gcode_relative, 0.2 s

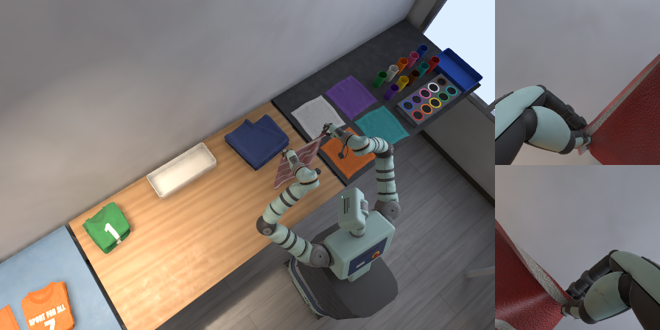R 587 -72 1235, 49 8 -87, 86 14 50, 2, tips 11 28 105, 18 41 105, 4 44 107. L 572 157 1236, 50 -2 -87, -87 4 -50, 0, tips 11 -34 104, 18 -40 105, 3 -41 105. Base. Camera 130 711 2662, 31 -24 -92, -51 -86 5

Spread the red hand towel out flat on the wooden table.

T1 G91 G1 X1.9 Y6.7 Z32.5 A1.1 B-4.5 C0.0 S0.0
T2 G91 G1 X1.8 Y5.8 Z32.4 A-0.3 B-4.4 C-0.1 S0.0
